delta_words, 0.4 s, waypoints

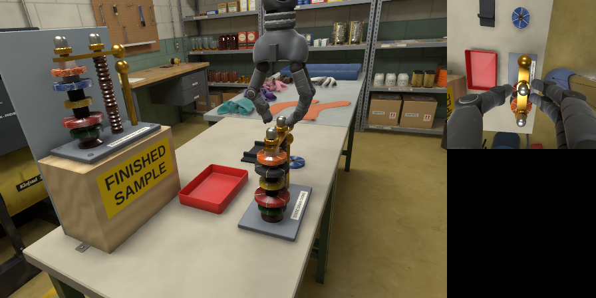R 111 191 588, 1 100 0, 90 0 -44, 33, tips 0 -29 176, 15 28 178, -15 27 178. Base. Camera 1306, -3 41 91, 100 8 0

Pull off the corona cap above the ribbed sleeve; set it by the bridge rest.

R down 1 tipaway 0 close 6t500504500i500495500m500495500 B500500500
